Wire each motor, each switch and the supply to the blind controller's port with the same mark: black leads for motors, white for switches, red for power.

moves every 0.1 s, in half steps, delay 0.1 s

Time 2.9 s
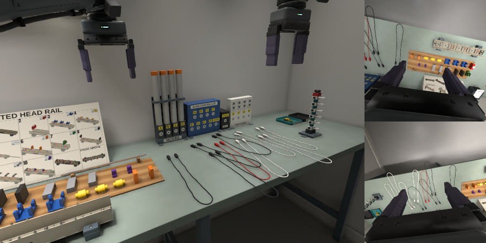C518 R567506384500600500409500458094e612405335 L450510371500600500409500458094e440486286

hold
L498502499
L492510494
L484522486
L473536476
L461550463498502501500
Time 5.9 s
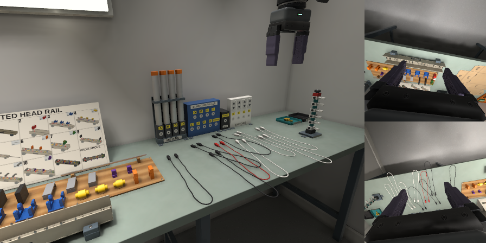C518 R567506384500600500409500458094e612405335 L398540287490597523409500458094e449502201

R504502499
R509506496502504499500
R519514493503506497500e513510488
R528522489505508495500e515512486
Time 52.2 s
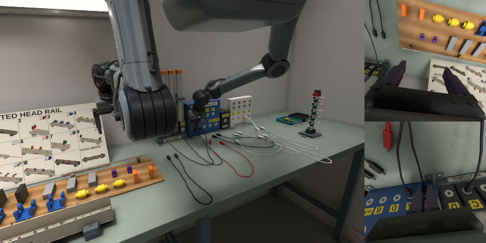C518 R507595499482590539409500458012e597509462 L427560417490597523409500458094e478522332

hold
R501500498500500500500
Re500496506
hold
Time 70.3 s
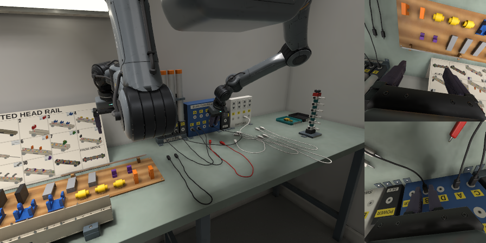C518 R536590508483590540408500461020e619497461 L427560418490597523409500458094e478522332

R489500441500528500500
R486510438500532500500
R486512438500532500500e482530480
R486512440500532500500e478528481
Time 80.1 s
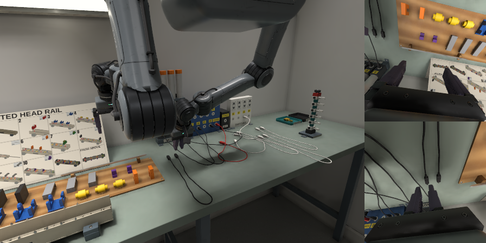C518 R485594440482590540409500459020e575518451 L427560418490597523409500458094e478522332

hold
R497512505500502500500
R494526510
R493536512500502500500
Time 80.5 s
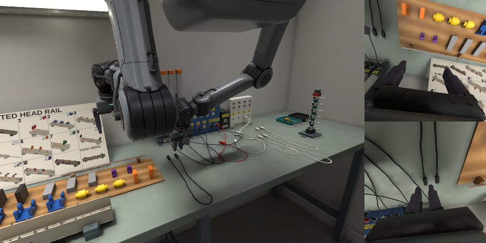C518 R484596441483590540408500460020e574518450 L427560418490597523409500458094e478522332

R493542512e482500496
R496538509
R497528505
R500516500
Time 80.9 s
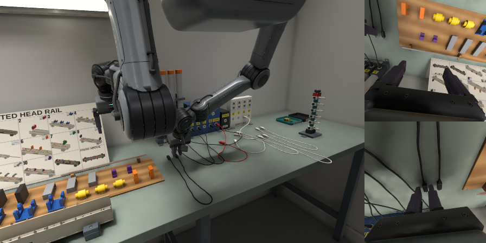C518 R483605443483590540408500460020e570519449 L426560418490597523409500458094e478522332

hold
hold
R502498501500502500480
hold
R500500500
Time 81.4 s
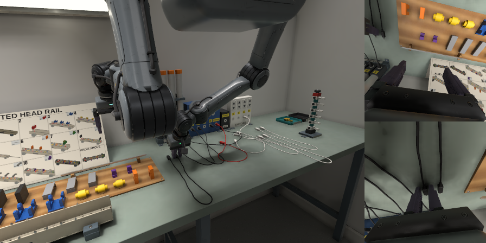C518 R483606443483590540408500461020e570519449 L427560418490597523409500458094e478522332

hold
hold
hold
R500498500
R501488496
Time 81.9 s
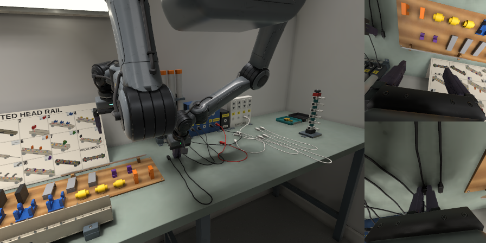C518 R483606443483590540408500461012e570519449 L427560418490597523409500458094e478522332

R504472493
R511452493
R519440501
R537450530500498500500
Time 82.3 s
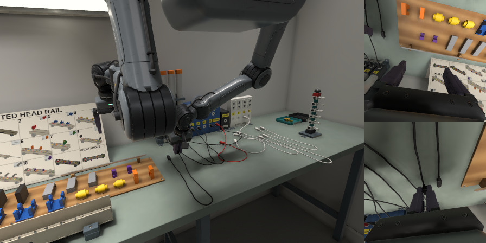C518 R486596442483590540408500461012e575518451 L427560418490597523409500458094e478522332

R553468561
R562482579
R563488583
R563490583500498500500e574476514
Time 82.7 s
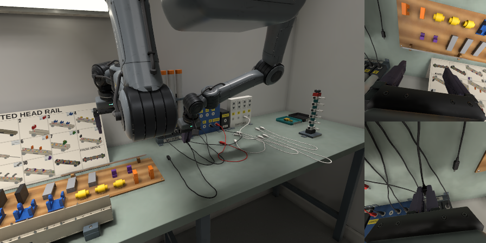C518 R498591458483590540408500460012e592514455 L427560418490597523409500458094e478522332

R564490585
R562490587
R563492583
R563490583502498499500
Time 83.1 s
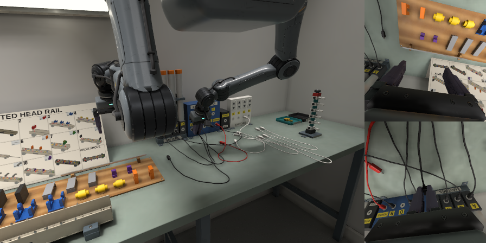C518 R512589476482590539409500459012e607509456 L427560418490597523409500458094e478522332

R562490585e547468513
R559492584e539468515
R554498581e532472512
R539518568
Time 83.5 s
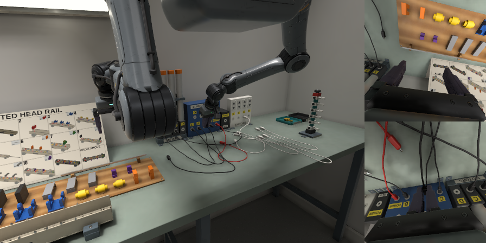C518 R526587495482590540409500459012e616502458 L427560418490597523409500458094e478522332

R519534555
R501536535500498500500
R494530518
R498518507
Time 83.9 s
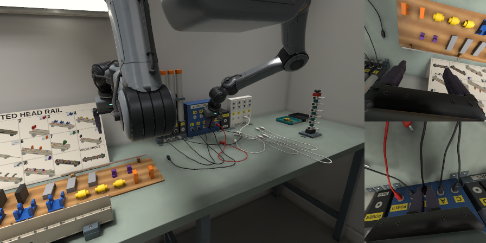C518 R527594504482590540409500458012e613503460 L427560418490597523409500458094e478522332

hold
hold
hold
R496498507
R494498516
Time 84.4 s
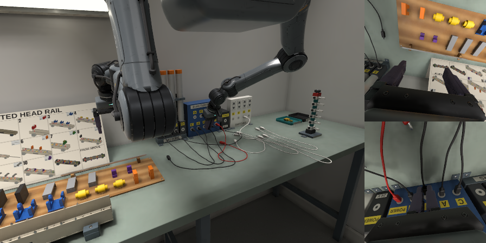C518 R527595504482590540409500458012e613503460 L427560418490597523409500458094e478522332

R491496521
R490496523
R487494530505502503500
R485494537
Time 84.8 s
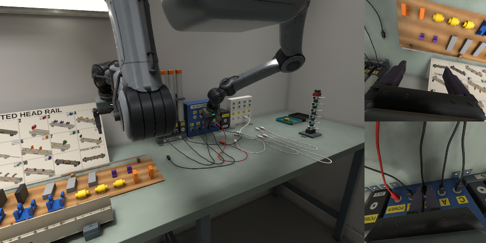C518 R526595506482590539409500457012e611504461 L427560417490597522409500458094e478522332

R485494537
hold
hold
R491494521
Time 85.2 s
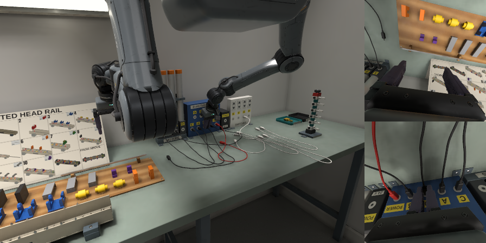C518 R526595508482590539409500458012e610504461 L427560417490597522409500458094e478522332

R495496514503500503500
R499498504502500501500
R502500499500502500500
R501500498
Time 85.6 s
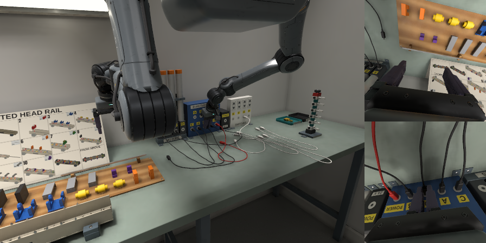C518 R526595508482590539409500458012e611504461 L427560418490597523409500458094e478522332

hold
hold
R501500498500500500510
R501500498500500500508
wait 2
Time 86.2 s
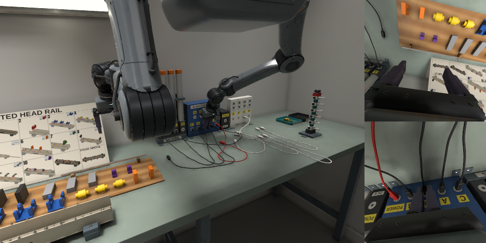C518 R526595508482590539409500458012e611504460 L426560418490597523409500458094e478522332

hold
hold
R501494498
R504482493e512490505
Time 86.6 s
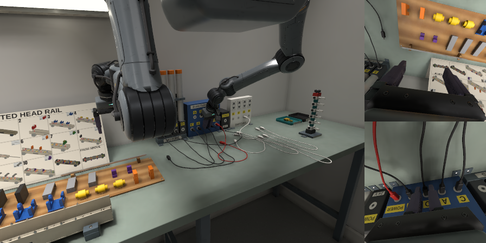C518 R526594507482590539409500458020e611504460 L427560418490597523409500458094e478522332

R498472478
R485468460
R465480439
R449494424
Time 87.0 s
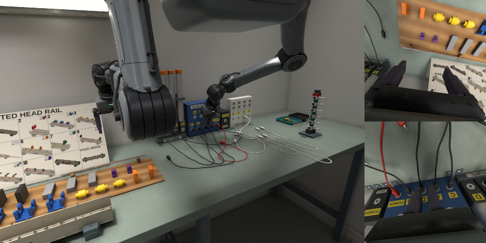C518 R523588498482590539409500458020e613504459 L427560418490597523409500458094e478522332

R439502417500502500500
R439502417e458526490
R439502417e453522496
R437502419
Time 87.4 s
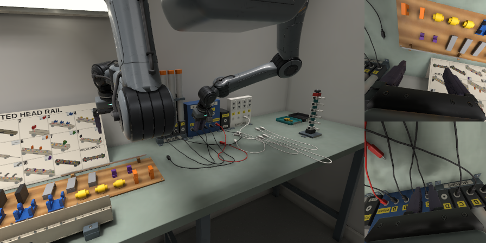C518 R509589480482590540409500459020e604510457 L427560418490597523409500458094e478522332

R439504417
R439504417500502500500
R439504419
R439502417
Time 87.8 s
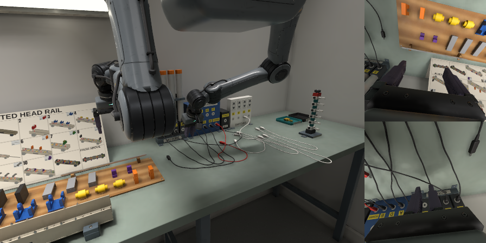C518 R496590462483590540408500460020e591515455 L427560418490597523409500458094e478522332

R439502417
R437502417500502500500
R442506422
R446508429
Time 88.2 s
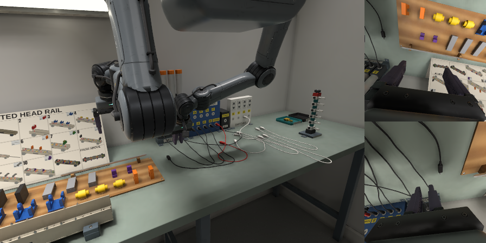C518 R482590443483590540408500461020e574518451 L426560418490597523409500458094e478522332

R460512450
R475520476
R490520492
R498510499
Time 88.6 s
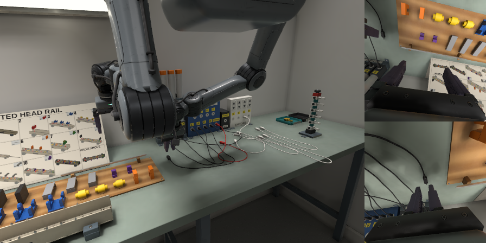C518 R476594436483590540408500461020e566519447 L427560418490597523409500458094e478522332

hold
hold
R498512507
R495526512
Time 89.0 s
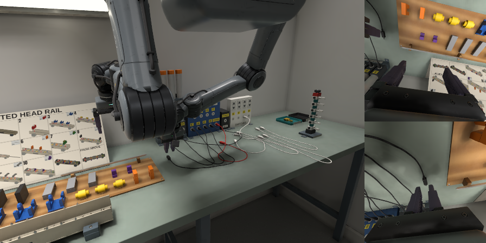C518 R476595437483590540408500461020e566519447 L427560418490597523409500458094e478522332

R493536514500498500500e488498501
R495542514e486496502
R496536509
R499528502
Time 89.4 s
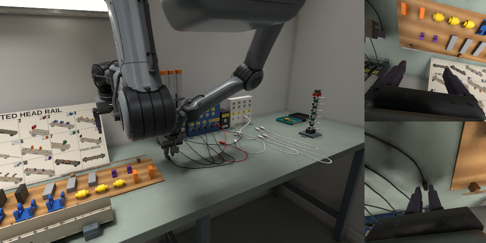C518 R474604440483590540408500460020e562519446 L427560418490597523409500458094e478522332

R500516500
hold
hold
hold
R500500500500500500480
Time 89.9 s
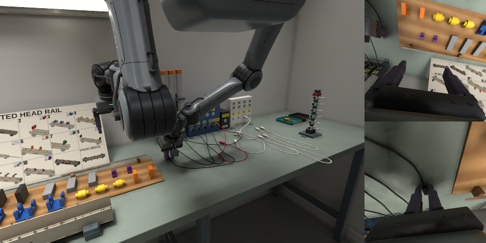C518 R474606440483590540408500460020e562519446 L427560418490597523409500458094e478522332

hold
hold
hold
hold
hold
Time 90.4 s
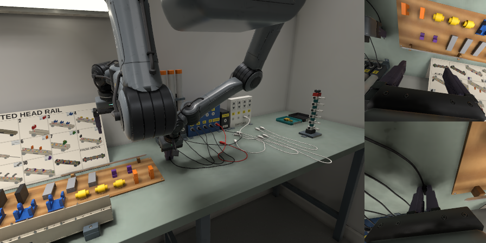C518 R474606440483590540408500460012e562519446 L427560418490597523409500458094e478522332

R499498498
R503486495
R504470493
R509450496
R516438506
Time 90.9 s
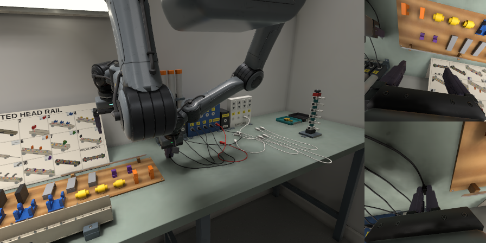C518 R475599439483590540408500460012e565519447 L427560418490597523409500458094e478522332

R529446538500498500500
R538462573
R543474594
R542478598
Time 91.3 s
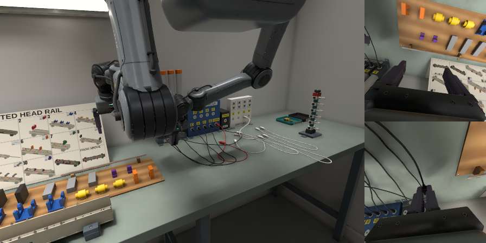C518 R483590452482590539409500459012e578517452 L427560418490597523409501458094e478522332

R542480597
R542482597e554490509
R542484597500498500500e548490508
R537488596
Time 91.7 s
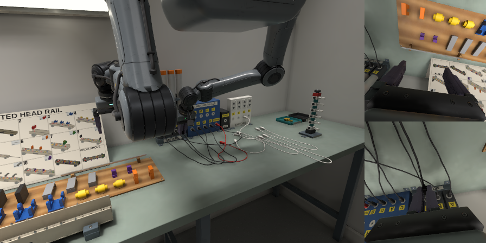C518 R492585474482590539409500458012e590516454 L427560418490597523409500458094e478522332

R525510580
R512532561
R500534539
R495530522
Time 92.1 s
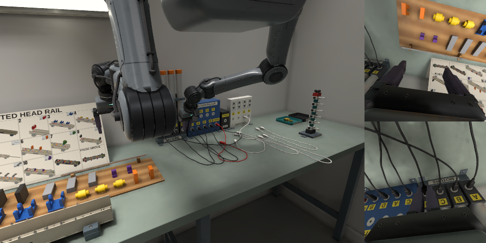C518 R496590488482590539409500458012e591515455 L427560418490597523409500458094e478522332

R496518509
hold
hold
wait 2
R499500498
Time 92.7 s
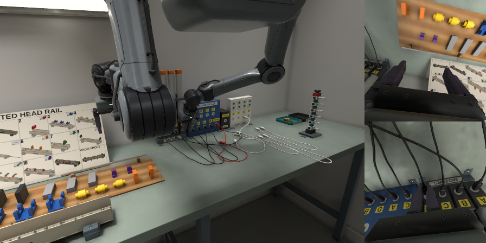C518 R495592489482590539409500458012e590514456 L427560418490597523409500458094e478522332

hold
hold
R499500498
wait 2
R496498507
R494496516
R489496521
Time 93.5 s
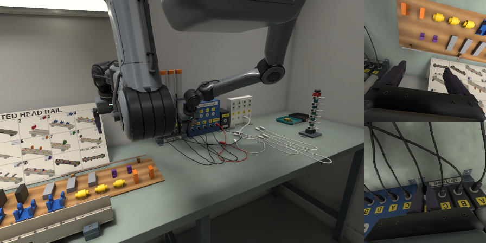C518 R495592490482590539409500458012e589515456 L427560418490597523409500458094e478522332

R490498523502500501500
R486496526505500503500
R483494531505500503500
R485492529
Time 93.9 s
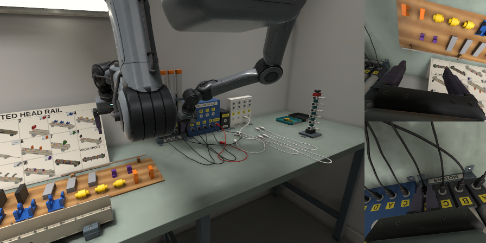C518 R493592493482590540409500458012e587514457 L427560417490597523409500458094e478522332

hold
hold
R491494519
R494496510503500503500
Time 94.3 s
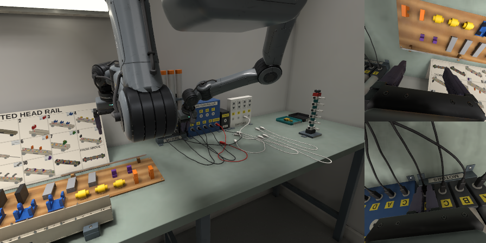C518 R493592493482590539409501458012e587514456 L427560417490597522409500458094e478522332

R497498503501500502500
R499500496
R501500496
hold
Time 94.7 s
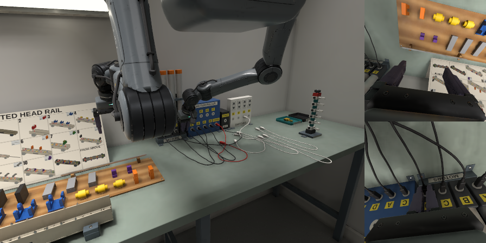C518 R493592493482590540409500458012e587515456 L427560418490597523409500458094e478522332

hold
R501500496498500501510
R501500496498500501508
hold
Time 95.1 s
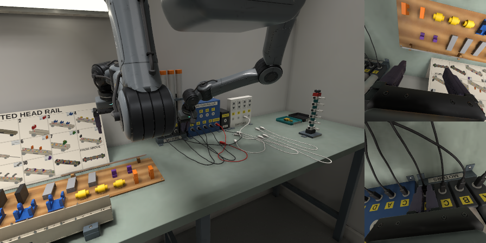C518 R493592493481590539409499458017e588515456 L427560418490597523409500458094e478522332

hold
R503492497
R504480493
R521474484500504500500e524496498
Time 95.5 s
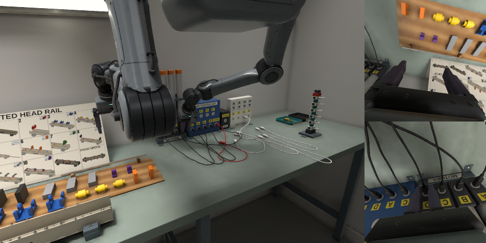C518 R494590492481590539409499458020e589515455 L427560418490597523409500458094e478522332

R546476478500508500500
R572486475500512500500
R594502473499518498500
R603512473500520500500
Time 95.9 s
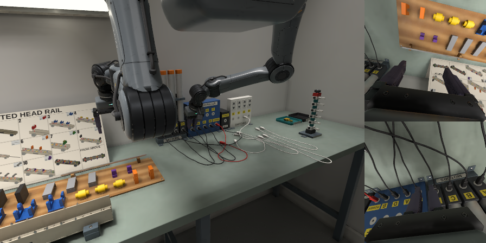C518 R509587486486590541406500467020e602513453 L427560418490597523409500458094e478522332

R604516473500520500500
R605514475500520500500
R605514475502520499500e569458503
R605516475502520499500e563454504
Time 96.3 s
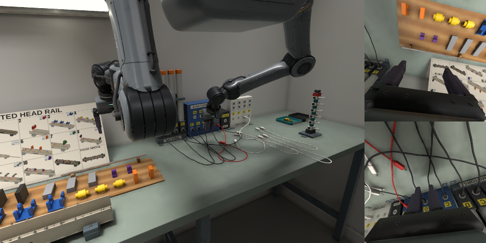C518 R532590480492590543402500482020e620505451 L427560418490597523409500458094e478522332

R605514475500522500500e560454499
R601514474500520500500
R589512477500516500500
R572510481499514498500
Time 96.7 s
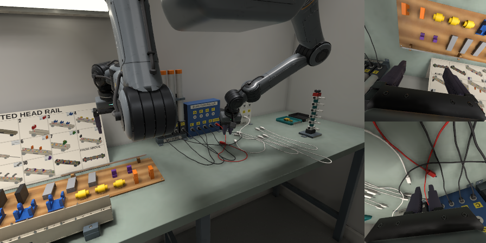C518 R554593474498590544400500497020e632495450 L427560418490597523409500458094e478522332

R548506487500510500500
R527504493500506500500
R512502497
hold
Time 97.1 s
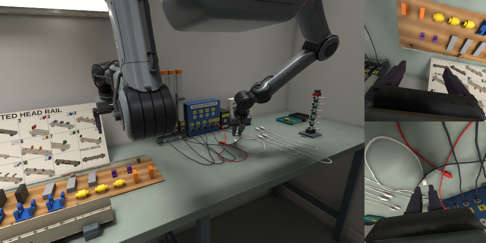C518 R561594473501590544400500502020e635493449 L427560418490597523409500458094e478522332

hold
R502500514500502500500
R502502531500504500500
R504508547500506500500
